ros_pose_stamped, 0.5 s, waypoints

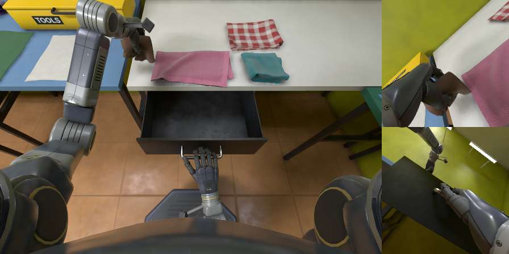R 307 -26 653, 92 15 -35, 34 7 94, 0, tips 65 95 80, 23 80 105, 5 84 111, -13 78 106, -32 69 91. L 648 181 867, 17 -2 -98, -98 9 -17, 24, tips 16 -27 124, 21 -65 125, 4 -65 126, -13 -60 122, -27 -61 109. Base. Head 0 62. Camera 98 1 1285, 47 0 -88, 0 -100 0
right_pose: {position: {x: 0.3075, y: -0.0260, z: 0.6527}, orientation: {x: 0.526, y: 0.631, z: 0.432, w: 0.372}}
right_gripper: {position: 0.0000}
right_thumb: {thumb_x: 0.0645, thumb_y: 0.0952, thumb_z: 0.0797}
right_index: {index_x: 0.0230, index_y: 0.0800, index_z: 0.1049}
right_middle: {middle_x: 0.0045, middle_y: 0.0845, middle_z: 0.1114}
right_ring: {ring_x: -0.0135, ring_y: 0.0785, ring_z: 0.1058}
right_little: {little_x: -0.0322, little_y: 0.0687, little_z: 0.0911}
left_pose: {position: {x: 0.6478, y: 0.1811, z: 0.8673}, orientation: {x: -0.671, y: 0.737, z: -0.065, w: 0.058}}
left_gripper: {position: 0.0235}
left_thumb: {thumb_x: 0.0156, thumb_y: -0.0266, thumb_z: 0.1242}
left_index: {index_x: 0.0210, index_y: -0.0649, index_z: 0.1254}
left_middle: {middle_x: 0.0043, middle_y: -0.0654, middle_z: 0.1258}
left_ring: {ring_x: -0.0126, ring_y: -0.0597, ring_z: 0.1216}
left_little: {little_x: -0.0274, little_y: -0.0611, little_z: 0.1092}
base: {forward: 0.0000, left: 0.0000, turn_left: 0.000}
head: {pan: -0.001, tilt: 1.083}

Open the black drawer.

right_pose: {position: {x: 0.2865, y: -0.0270, z: 0.6495}, orientation: {x: 0.532, y: 0.622, z: 0.436, w: 0.374}}
right_index: {index_x: 0.0230, index_y: 0.0799, index_z: 0.1049}
right_middle: {middle_x: 0.0045, middle_y: 0.0851, middle_z: 0.1121}
right_ring: {ring_x: -0.0133, ring_y: 0.0789, ring_z: 0.1063}
right_little: {little_x: -0.0317, little_y: 0.0627, little_z: 0.0894}
left_pose: {position: {x: 0.6473, y: 0.1809, z: 0.8678}, orientation: {x: -0.671, y: 0.737, z: -0.065, w: 0.058}}
left_gripper: {position: 0.0209}
left_thumb: {thumb_x: 0.0154, thumb_y: -0.0282, thumb_z: 0.1242}
left_index: {index_x: 0.0210, index_y: -0.0636, index_z: 0.1248}
left_middle: {middle_x: 0.0043, middle_y: -0.0654, middle_z: 0.1256}
left_ring: {ring_x: -0.0124, ring_y: -0.0592, ring_z: 0.1216}
left_little: {little_x: -0.0273, little_y: -0.0610, little_z: 0.1092}
head: {pan: -0.001, tilt: 1.081}
